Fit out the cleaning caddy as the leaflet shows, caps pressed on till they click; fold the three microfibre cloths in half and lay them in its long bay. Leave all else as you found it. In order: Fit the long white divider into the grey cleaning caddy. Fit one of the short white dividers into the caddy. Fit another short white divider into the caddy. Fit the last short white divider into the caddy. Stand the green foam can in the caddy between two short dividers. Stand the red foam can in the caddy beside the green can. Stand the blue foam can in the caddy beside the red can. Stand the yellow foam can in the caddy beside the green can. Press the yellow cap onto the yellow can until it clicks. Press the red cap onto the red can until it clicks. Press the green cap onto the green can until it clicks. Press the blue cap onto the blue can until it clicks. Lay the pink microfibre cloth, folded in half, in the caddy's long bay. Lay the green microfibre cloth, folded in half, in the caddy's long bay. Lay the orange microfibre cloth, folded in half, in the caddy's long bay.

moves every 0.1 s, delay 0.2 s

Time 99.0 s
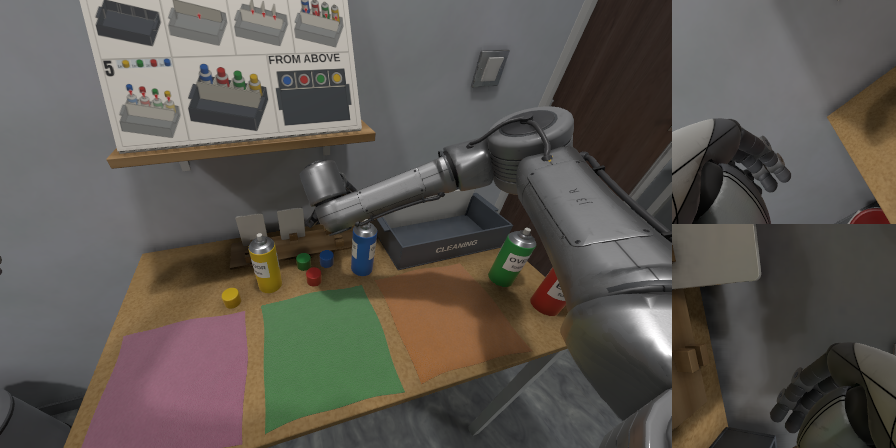C538 R510603408567568530459500591029t515528634i525573635m506574635r489574631e569541345 L376573307487599494539499408069t512492634i525407635m506407635r489406631e351517210 E485538

R482502508500510501500
R477501501500506501500t500498500
R473500496500502501500
R471500493500500502500
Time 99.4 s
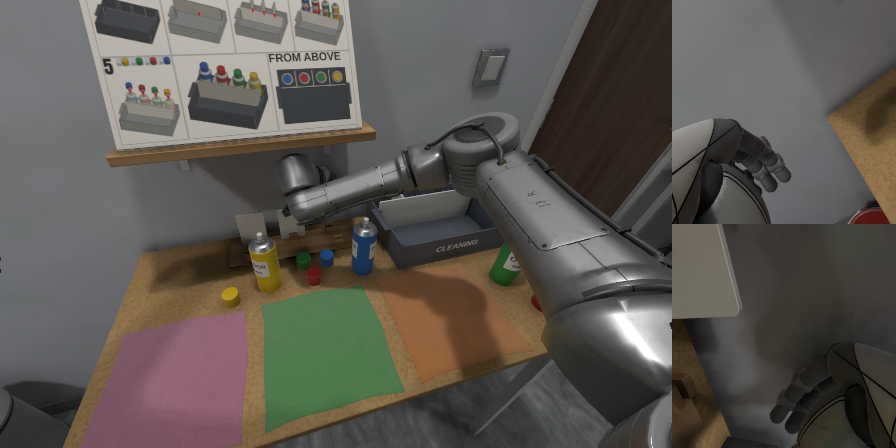C538 R502604411570569519474500597027t515529634i525572635m506573635r489573631e554543347 L376572307487599494539499408069t512492634i525407635m506407635r489406631e351516210 E485538

R474500492
R479500493500499501500e481501498
R485500495 Le500498503
R490500496500500501500
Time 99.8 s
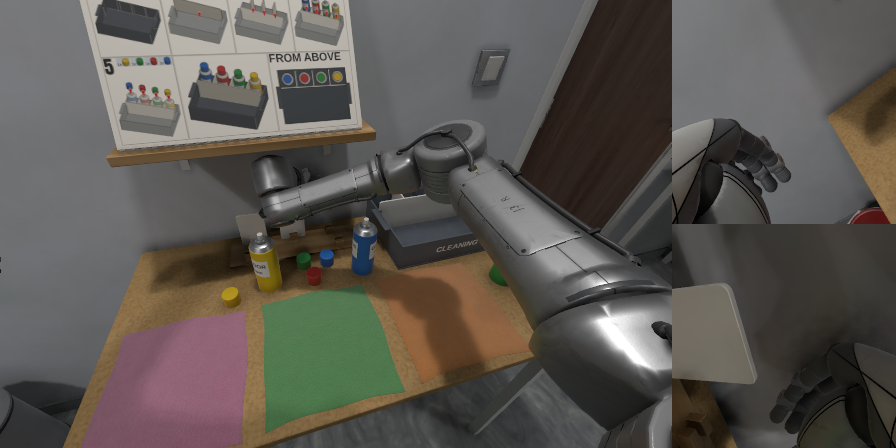C538 R490604409569570519474500597028t515528634i525572635m506573635r489573631e544544346 L376572307488599494539499408069t512492634i525407635m506407635r489406631e351516210 E485538

R495499497
hold
hold
hold
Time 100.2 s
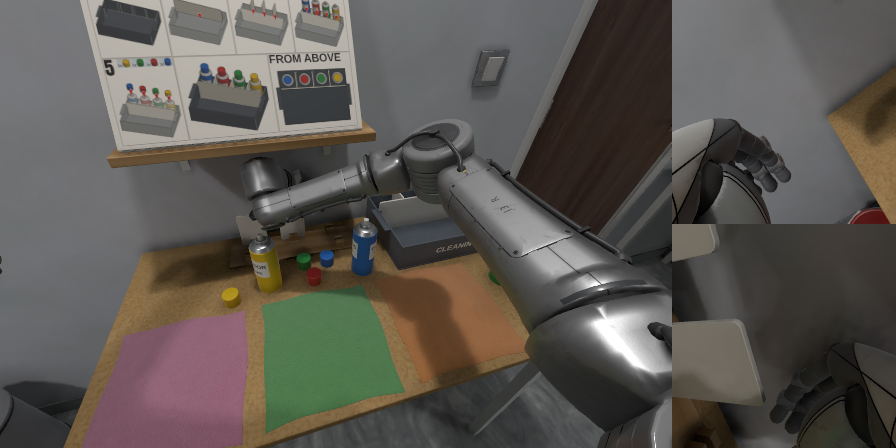C538 R487605408568570519474500597028t515528634i525572635m506573635r489573631e542545346 L376572307488599494539499408069t512492634i525407635m506407635r489406631e351516210 E485538

hold
hold
R502499500
hold
R502499499
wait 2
R498499498
R495500498
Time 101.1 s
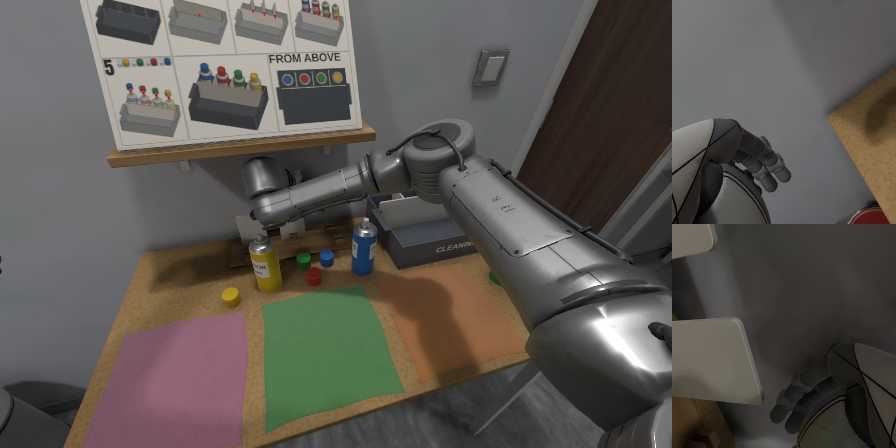C538 R488605408568570519474500597028t515528634i525572635m506573635r489573631e542545346 L376572307488599494539499408069t512492634i525407635m506407635r489406631e351516210 E485538

R492500497
R490500496
R488500495
R487500495500500499500
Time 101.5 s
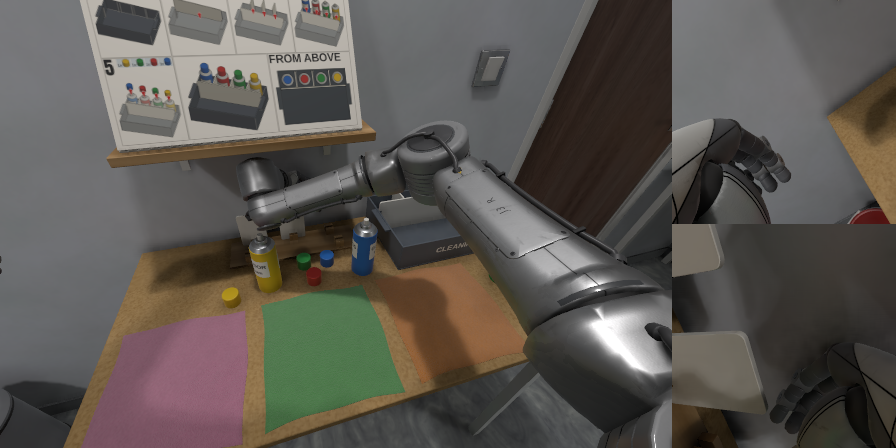C538 R484605407569570518474500597028t515528634i525572635m506573635r489573631e538545346 L376572307488599494539499408069t512492634i525407635m506407635r489406631e351516210 E485538

R487501495
R487501496501500499500
R487501496501500499500
R487502495501500499500
